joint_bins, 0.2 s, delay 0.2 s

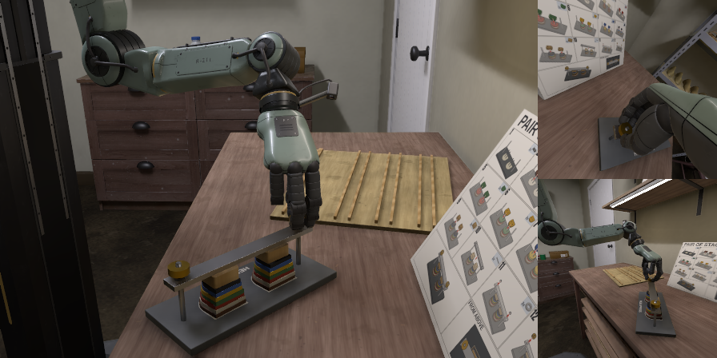R joints 10 6 92 -31 -78 59, 565 -179 104, 1 0 -100, 38 -93 0, 17, tips 12 37 148, 32 71 149, 8 75 149, -14 49 71. Torso joints 826. Base. Camera 737 -925 452, -27 90 -35, 96 28 -2

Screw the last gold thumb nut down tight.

125 142 109 123 103 170 4 129 129 128 128 128 128 128 128 128 128 128 128 128 128 128 128
